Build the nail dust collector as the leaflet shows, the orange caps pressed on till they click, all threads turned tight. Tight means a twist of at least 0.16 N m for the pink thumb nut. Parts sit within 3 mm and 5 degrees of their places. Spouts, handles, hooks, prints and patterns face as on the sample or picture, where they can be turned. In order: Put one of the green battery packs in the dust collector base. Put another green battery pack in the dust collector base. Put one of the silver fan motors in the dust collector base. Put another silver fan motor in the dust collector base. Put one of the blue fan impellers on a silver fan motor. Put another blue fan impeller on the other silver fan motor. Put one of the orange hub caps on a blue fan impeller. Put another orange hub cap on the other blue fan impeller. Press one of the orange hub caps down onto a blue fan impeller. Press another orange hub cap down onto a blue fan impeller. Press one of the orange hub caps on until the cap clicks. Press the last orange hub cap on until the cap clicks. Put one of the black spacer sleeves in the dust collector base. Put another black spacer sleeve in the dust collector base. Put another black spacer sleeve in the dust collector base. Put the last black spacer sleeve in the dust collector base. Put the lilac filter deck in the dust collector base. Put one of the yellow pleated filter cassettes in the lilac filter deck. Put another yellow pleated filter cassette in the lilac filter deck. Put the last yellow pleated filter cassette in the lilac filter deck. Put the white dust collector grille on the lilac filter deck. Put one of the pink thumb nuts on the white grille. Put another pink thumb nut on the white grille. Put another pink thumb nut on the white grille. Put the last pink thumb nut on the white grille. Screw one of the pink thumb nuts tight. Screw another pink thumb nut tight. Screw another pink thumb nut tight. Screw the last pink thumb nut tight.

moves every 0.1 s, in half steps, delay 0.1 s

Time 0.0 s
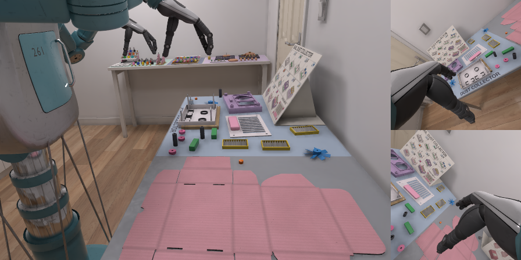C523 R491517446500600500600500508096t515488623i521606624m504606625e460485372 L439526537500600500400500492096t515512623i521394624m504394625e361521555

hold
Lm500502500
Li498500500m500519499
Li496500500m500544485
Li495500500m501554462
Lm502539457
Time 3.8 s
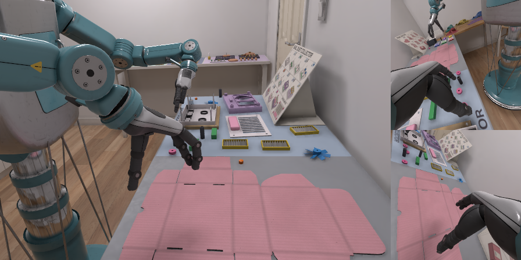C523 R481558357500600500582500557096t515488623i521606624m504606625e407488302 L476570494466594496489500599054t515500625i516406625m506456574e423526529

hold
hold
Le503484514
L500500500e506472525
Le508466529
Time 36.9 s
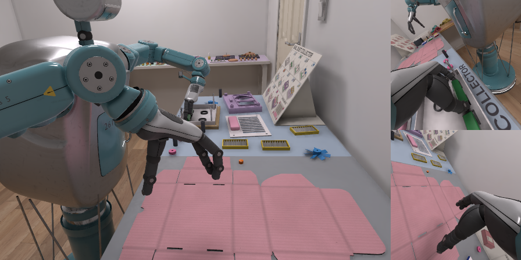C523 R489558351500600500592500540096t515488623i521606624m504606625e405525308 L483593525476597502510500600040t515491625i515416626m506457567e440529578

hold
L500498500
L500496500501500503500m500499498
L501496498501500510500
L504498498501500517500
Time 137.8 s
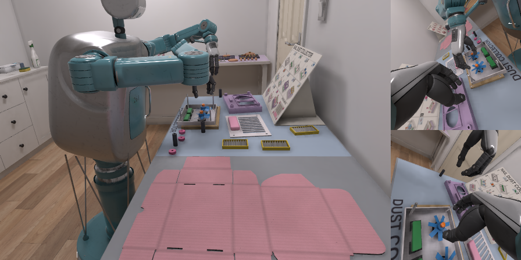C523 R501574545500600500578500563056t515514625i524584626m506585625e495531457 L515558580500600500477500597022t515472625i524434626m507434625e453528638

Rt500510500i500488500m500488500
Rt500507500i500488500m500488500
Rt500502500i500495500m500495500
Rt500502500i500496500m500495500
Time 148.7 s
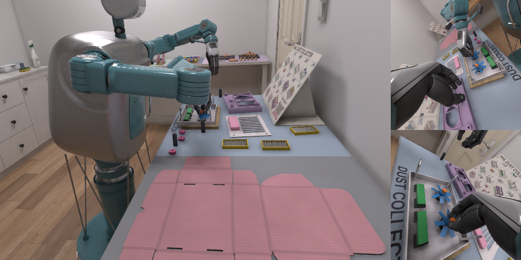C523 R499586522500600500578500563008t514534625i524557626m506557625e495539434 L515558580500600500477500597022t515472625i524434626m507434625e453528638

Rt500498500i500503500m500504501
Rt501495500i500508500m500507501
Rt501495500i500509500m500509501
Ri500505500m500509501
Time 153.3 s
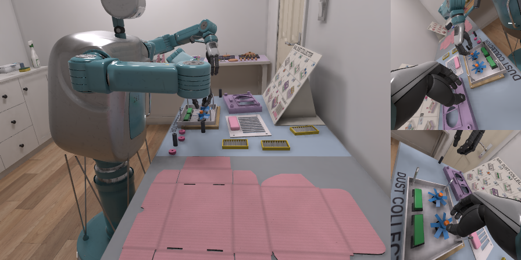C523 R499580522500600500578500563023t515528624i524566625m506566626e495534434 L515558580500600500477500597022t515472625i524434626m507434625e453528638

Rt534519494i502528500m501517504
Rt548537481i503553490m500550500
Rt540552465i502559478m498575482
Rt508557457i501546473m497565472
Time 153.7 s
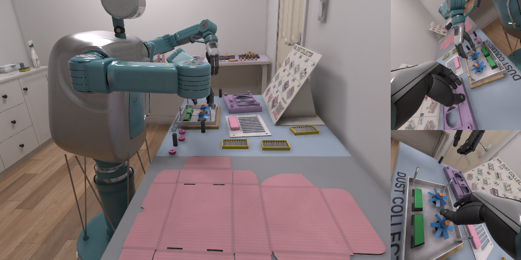C523 R499580522500600500578500563036t559553614i526608622m507602630e495534434 L515558580500600500477500597022t515472625i524434626m507434625e453528638

Rt490540468i500523482
Rt494515487i499506494m499508492
Rt498501499i497497504m500495504
Rt499488508i492466523m499465520
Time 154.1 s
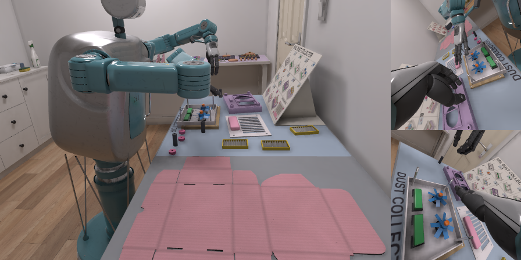C523 R499580522500600500578500563031t562599577i526640600m504650605e495534434 L515558580500600500477500597022t515472625i524434626m507434625e453528638

Rt488476512i491433528m500417510
Rt477464508i494423517m501407475
Rt467458496i499442501m503436451
Rt474468491i501472496m501477460
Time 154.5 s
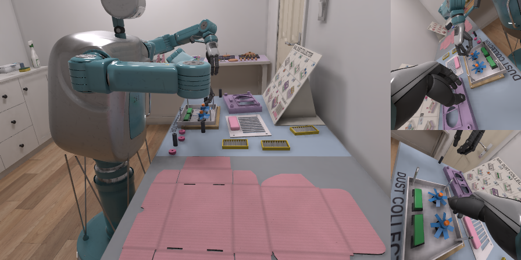C523 R499580522500600500578500563000t543570589i516567629m505554603e495534434 L515558580500600500477500597022t515472625i524434626m507434625e453528638

Rt485482493m501496483
Rt492496495i500501500m500499495
Rt496499498
Rt499499499
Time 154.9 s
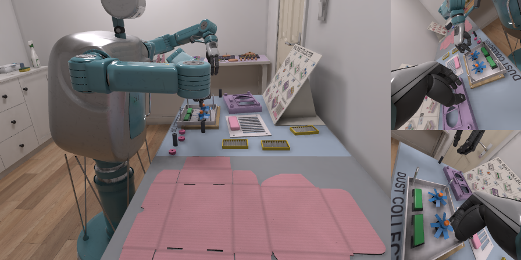C523 R499580522500600500578500563000t523545581i518548625m506544575e495534434 L515558580500600500477500597022t515472625i524434626m507434625e453528638

R499502497t499499500
Ri499502501
Ri499502501
Ri500501500
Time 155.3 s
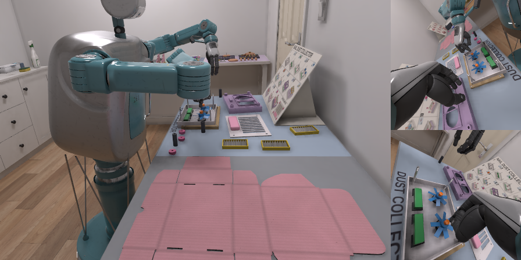C523 R499580521500600500578500563000t522544581i517548624m506543575e495534434 L515558580500600500477500597022t515472625i524434626m507434625e453528638

hold
hold
R502514501
R502526501i499502501
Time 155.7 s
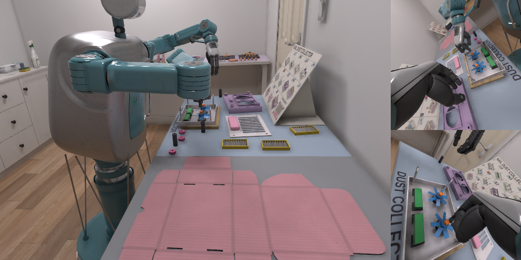C523 R499580521500600500578500563000t521544581i518545624m506543575e495534434 L515558580500600500477500597022t515472625i524434626m507434625e453528638

R501526503
R499522502
R498526499i500503501
R498532496
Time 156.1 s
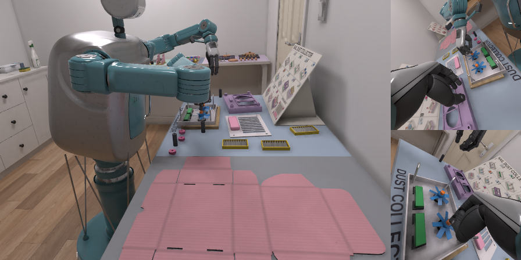C523 R499584522501600501578499563000t521544581i518544623m506543575e495537434 L515558580501600500477500597022t515472625i524434626m507434625e453528638

Ri499506502
R495530497i499508503
Ri498509503
hold
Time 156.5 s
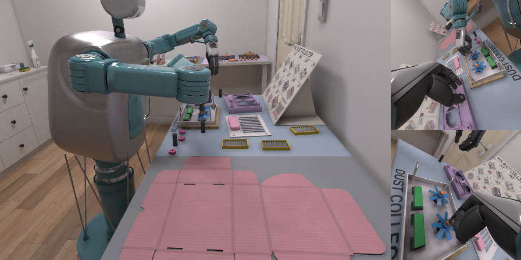C523 R500584522501600502578498562000t521544581i518542622m506543575e494538433 L515558580500600500477500597022t515472625i524434626m507434625e453528638

Ri498509503
R495532497i498511504
R495536497i498512504
R495538497i498513504
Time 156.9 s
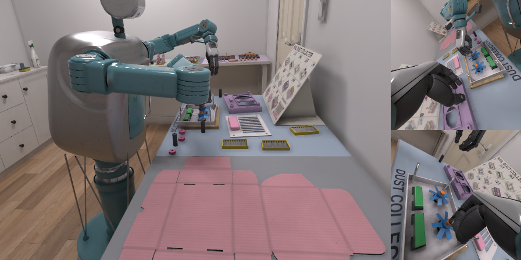C523 R500584522501600502578498562000t521543581i518542622m506543575e494538433 L515558580500600500477500597022t515472625i524434626m507434625e453528638

Ri498512504
Ri498513504
Ri497514504
Ri497517505
Ri497518505
R496526495i497518505
R496508495i497519505e501492503
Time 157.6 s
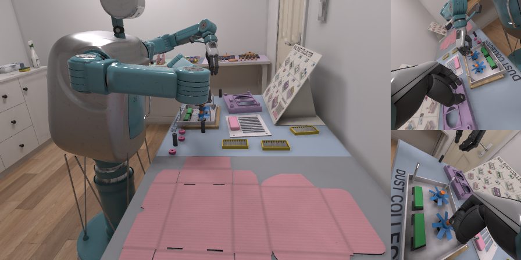C523 R500584522501600502578498563000t521543581i518542623m506543575e494538433 L515558580501600500477500597022t515472625i524434626m507434625e453528638

R498492496i497517504
R501478498i497516504
R500474500i499505501
Ri501494499
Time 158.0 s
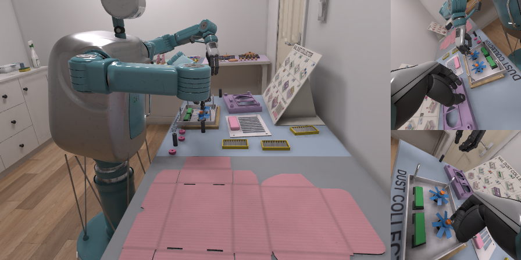C523 R499582522500600500578500563000t521544581i516557627m506543575e495536434 L515558580500600500477500597022t515472625i524434626m507434625e453528638

Ri501491498
Ri501493498
hold
hold
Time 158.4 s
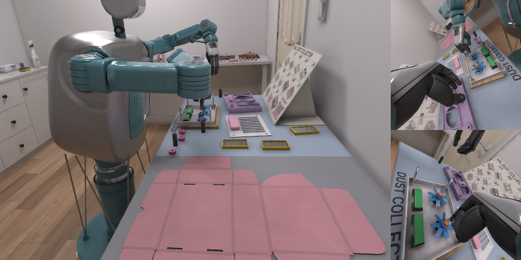C523 R499580522500600500578500563000t521544581i517550625m506543575e495534434 L515558580500600500477500597022t515472625i524434626m507434625e453528638

R504500519
R506498542
R507498564
R508498574
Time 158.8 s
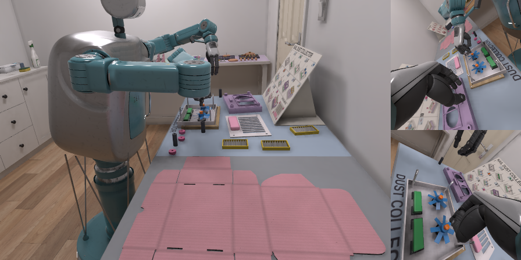C523 R500580526500600500578500563000t521544581i517547624m506543575e495534438 L515558580500600500477500597022t515472625i524434626m507434625e453528638

R508500574e502494572
R507500568
R504502550
R504504531
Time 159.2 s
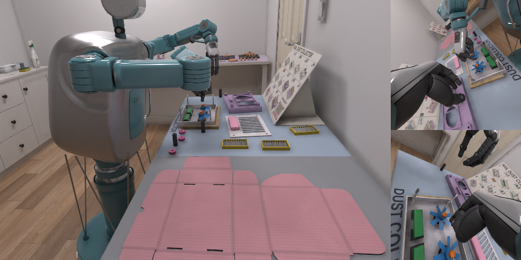C523 R501579541499600499578501563000t521544581i517547624m506543575e496533453 L515558580500600500477500597022t515472625i524434626m507434625e453528638

R501506513
hold
hold
R500500500
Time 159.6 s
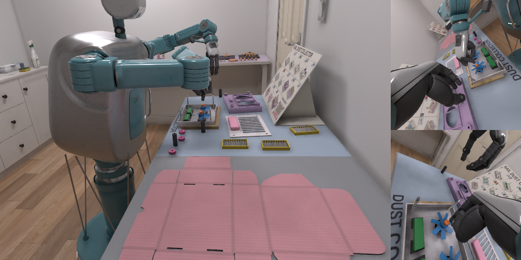C523 R501580545500600500578500563000t521544581i517547624m506543575e495534457 L515558580500600500477500597022t515472625i524434626m507434625e453528638

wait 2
R500512500
R500522500
R500522500
R500516500
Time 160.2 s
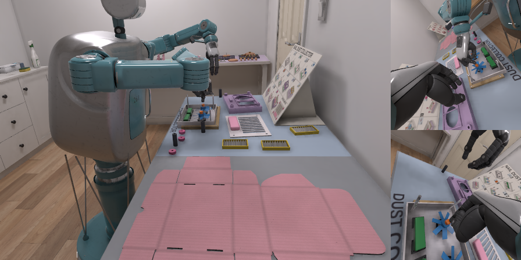C523 R501582545500600500578500563000t521544581i517547624m506543575e495535457 L515558580500600500477500597022t515472625i524434626m507434625e453528638

R500516500
R500522500
R498528499
R497534498i500502501
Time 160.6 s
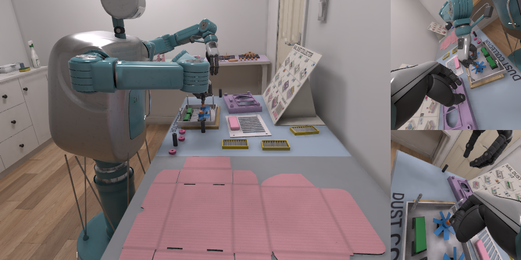C523 R502584545500600501578499563000t521544581i518545624m506543575e495537457 L515558580500600500477500597022t515472625i524434626m507434625e453528638

hold
hold
Ri499505502
R493534496i499506502
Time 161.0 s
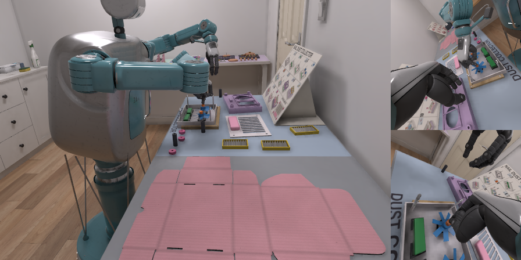C523 R502584546501600502578498562000t521543581i518543623m506543575e495537457 L515558580500600500477500597022t515472625i524434626m507434625e453528638

Ri499507502
hold
R496536495i498510503
Ri498511504
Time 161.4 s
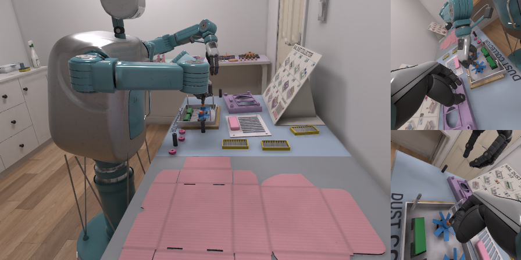C523 R502584546501600502578498562000t521543581i518543623m506543575e495537457 L515558580500600500477500597022t515472625i524434626m507434625e453528638

Ri498512504
R496538495i498511503
hold
Ri498512504
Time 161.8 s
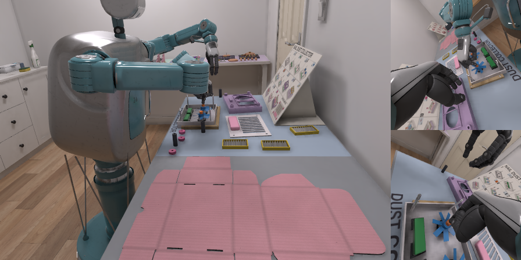C523 R502584546501600502578498563000t521544581i518544623m506543575e495537456 L515558580501600500477500597022t515472625i524434626m507434625e453528638

R498534496i498510503
R496518495i498511503
R496500495i498512503
R498484496i498511503e501480503
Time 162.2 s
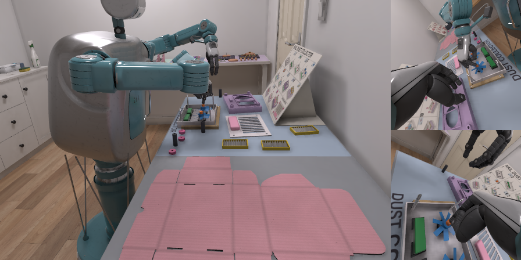C523 R502584545500600501578499563000t521544581i517547624m506543575e495537456 L515558580500600500477500597022t515472625i524434626m507434625e453528638

R498474499i498509503
R497478501i500500501
Ri501495499
hold
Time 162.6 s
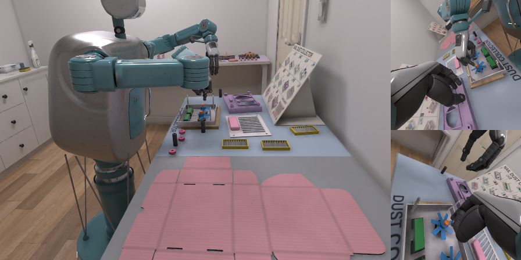C523 R501580545500600500578500563000t521544581i516555627m506543575e495534457 L515558580501600500477500597022t515472625i524434626m507434625e453528638

Ri501494498
hold
hold
R501514498i500498500
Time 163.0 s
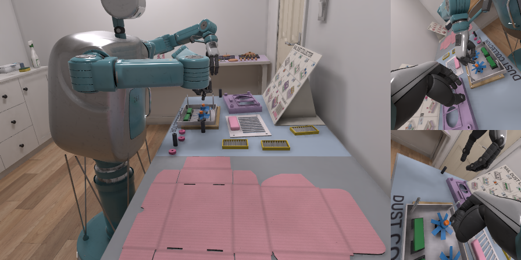C523 R501580545500600500578500563000t521544581i517548624m506543575e495534457 L515558580500600500477500597022t515472625i524434626m507434625e453528638

R501524498i500498499
R500524500i500499500
R502520501
R502520501i500501501
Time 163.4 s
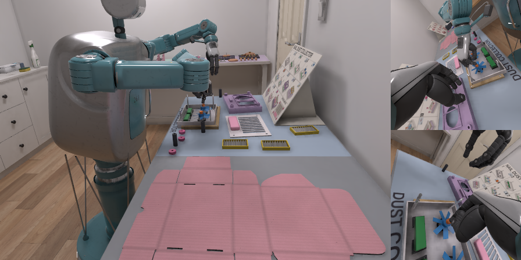C523 R502583545500600500578500563000t521544581i517546624m506543575e495536457 L515558580500600500477500597022t515472625i524434626m507434625e453528638

R502524501
R501532498
R501536498i499503501
R498536499
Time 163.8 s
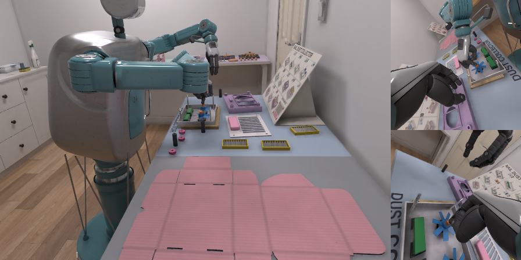C523 R502584546501600502578498563000t521543581i518542622m506543575e495537457 L515558580501600500477500597022t515472625i524434626m507434625e453528638

R497536498i499506502
Ri499507503
Ri498509503
hold
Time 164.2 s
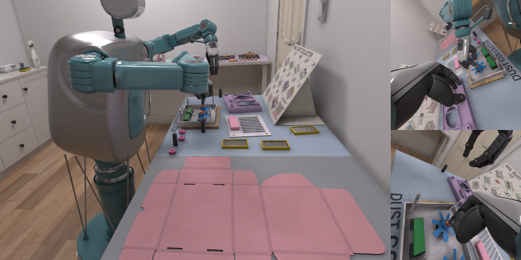C523 R503584546501600502578498562000t521543581i519540622m506543575e495537457 L515558580500600500477500597022t515472625i524434626m507434625e453528638

Ri498513505
Ri497516506
R493536496i497517506
Ri497518506
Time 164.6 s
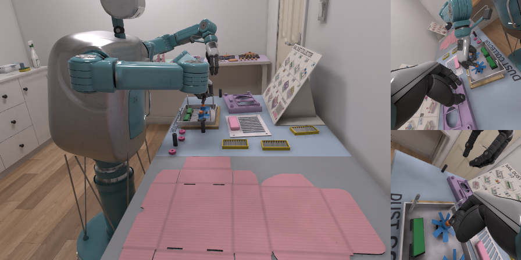C523 R503584546501600502578499562000t521544581i519541622m506543575e495537457 L515558580501600500477500597022t515472625i524434626m507434625e453528638

Ri497519506
R496536495i497520506
R494526494i496521506
R493514496i496522506
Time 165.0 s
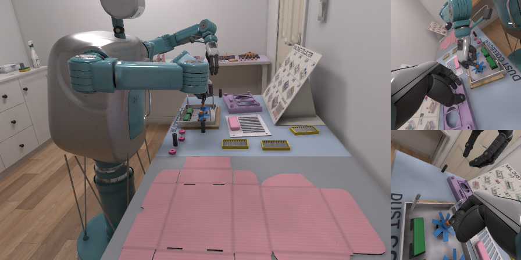C523 R502584546500600502578499563000t521544581i518542622m506543575e495537457 L515558580501600500477500597022t515472625i524434626m507434625e453528638

R496504495i497521505
R499492497
R501484498
R500476500
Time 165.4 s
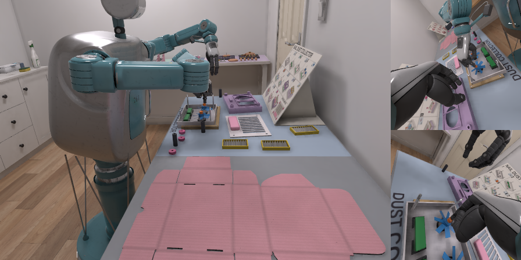C523 R502583545500600500578500563000t522544581i516558627m506543575e495536456 L515558580500600500477500597022t515472625i524434626m507434625e453528638

Ri501494499
R500494500i501491498
R500500500i501491498
hold
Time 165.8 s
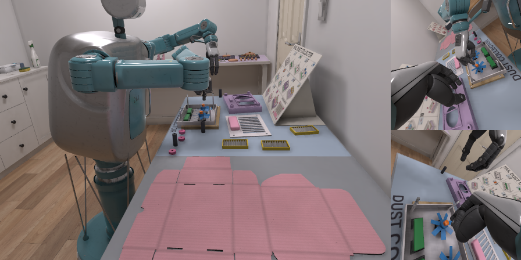C523 R502580545500600500578500563000t522544581i517552626m506543575e495535457 L515558580500600500477500597022t515472625i524434626m507434625e453528638

Ri500497499
hold
Ri500499500
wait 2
R500490500e500488500
R500478500e502480501
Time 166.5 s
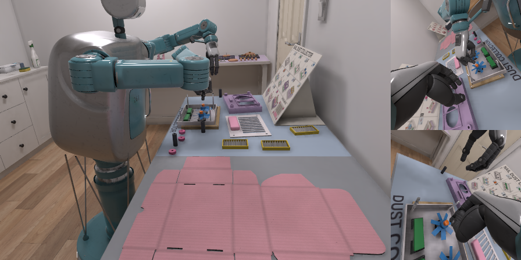C523 R502580545500600500578500563000t522544581i517547624m506543575e495535457 L515558580500600500477500597022t515472625i524434626m507434625e453528638

R500472500
R500476500
R500484500
hold
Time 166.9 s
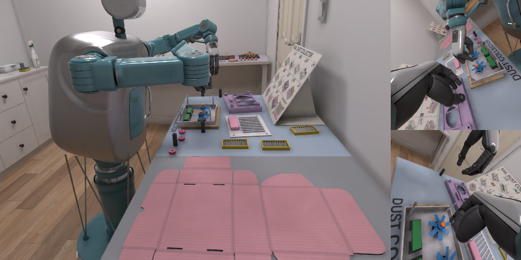C523 R502575545500600500578500562000t522544581i517547624m506543575e495531457 L515558580500600500477500597022t515472625i524434626m507434625e453528638

hold
hold
Rt499501504i499506502m500500502
R500500500t498497520i498522504m500502515
Rt496478539i502541504m499514536
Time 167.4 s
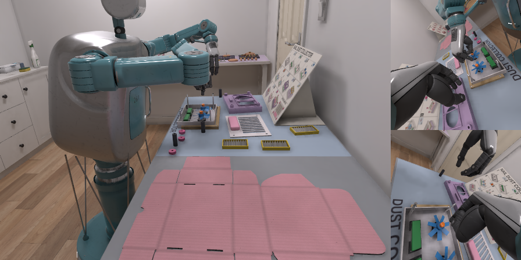C523 R502574545500600500578500563000t521544582i517548625m506543575e495531457 L515558580500600500477500597022t515472625i524434626m507434625e453528638

Rt495455537i505544500m499545545
Rt496452521i506534497m501558532
Rt498465504i506523495m502545512
Rm501523500
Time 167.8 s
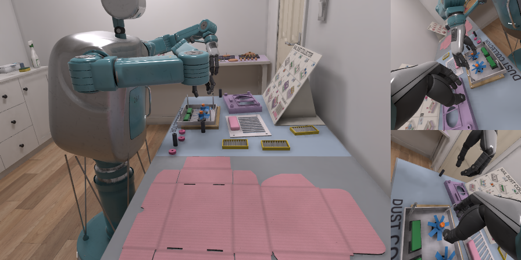C523 R502574545500600500578500563068t516505625i520592628m505583625e495531457 L515558580500600500477500597022t515472625i524434626m507434625e453528638

Rt500493498m500508499
Rt500497499m500503500
Rt500507501i500498500m500495500
R499502502t500514501i500492500m500488500
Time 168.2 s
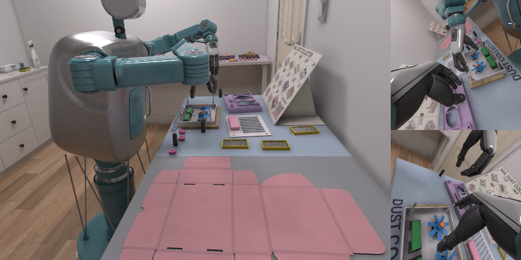C523 R502574545500600500578500563096t515488623i524603625m506606625e495531457 L515558580500600500477500597022t515472625i524434626m507434625e453528638

R498502503t500516501i500491500m500488500
Rt500513500i500493499m500487500
Rt500512500i500492499m500488500
Rt500514500i500490500m500488500
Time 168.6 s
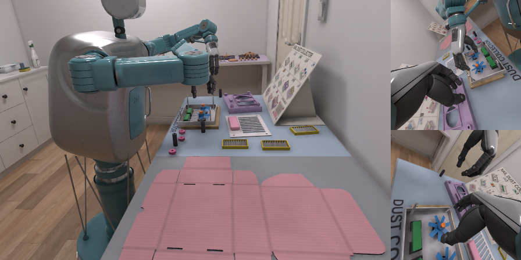C523 R501574545500600500578500563072t515505624i524592626m506592625e495531457 L515558580500600500477500597022t515472625i524434626m507434625e453528638

Rt500513500i500489500m500488500
Rt500510500i500488500m500488500
Rt500509500i500488500m500488500
Rt500507500i500488500m500490500
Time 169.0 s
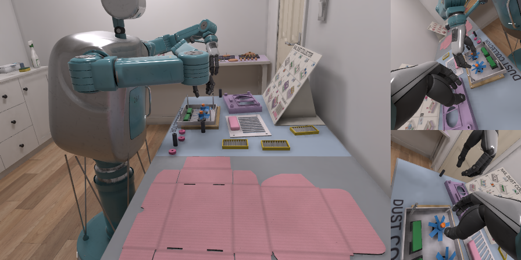C523 R501574545500600500578500563042t515520624i524579626m506576625e495531457 L515558580500600500477500597022t515472625i524434626m507434625e453528638

Rt500502500i500494500m500495500
Rt500499500i500499500m501500500
Rt500504499i500497499m500498499
Rt500502500i500497500m500499500
R500502500t500503500i500497500m500498500
R500510500t500499500i500500501m500501500
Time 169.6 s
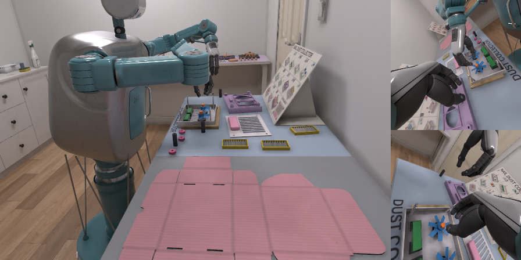C523 R501574545500600500578500563024t515527624i524567625m506567625e495531457 L515558580500600500477500597022t515472625i524434626m507434625e453528638

R500516500t499500500i500500499m500500501
R500518500i500500499
R500518500
R500518500m500500499
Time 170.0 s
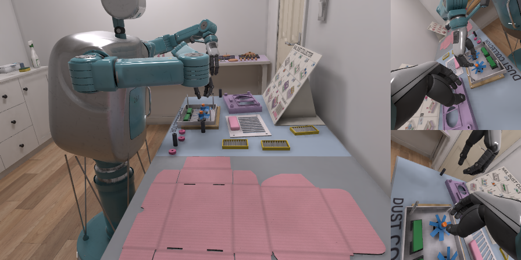C523 R501577545500600500578500563024t515527624i524566625m506567626e495532457 L515558580500600500477500597022t515472625i524434626m507434625e453528638

R500516500t501500500
R500510500i500500501
hold
hold
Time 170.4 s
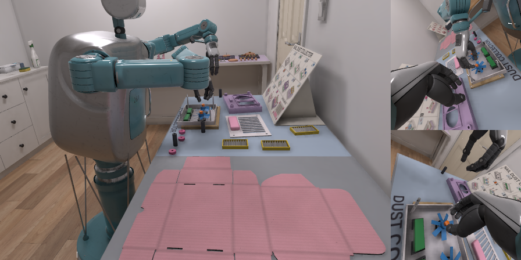C523 R501580545500600500578500563024t515527624i524567625m506567625e495534457 L515558580500600500477500597022t515472625i524434626m507434625e453528638

hold
R498514499
R498530499
R500532500
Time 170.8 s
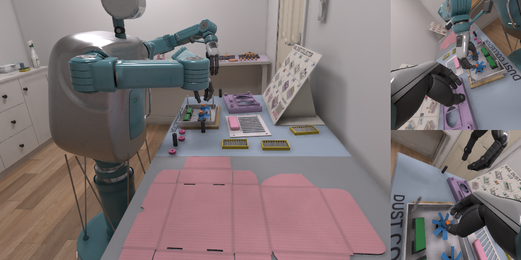C523 R501582545500600500578500563024t515527624i524566626m506567625e495535457 L515558580500600500477500597022t515472625i524434626m507434625e453528638

R500524500
R500514500
hold
hold
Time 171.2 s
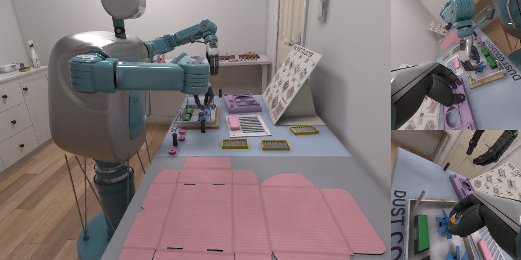C523 R501586545500600500578500563024t515527624i524566626m506567625e495538457 L515558580500600500477500597022t515472625i524434626m507434625e453528638

Rt500502500i500496499m500498500
Rt500505500i500494499m500496500
Ri500495500
Rt500504500i500496500m500496500
Rt500504500i500496500m500496500
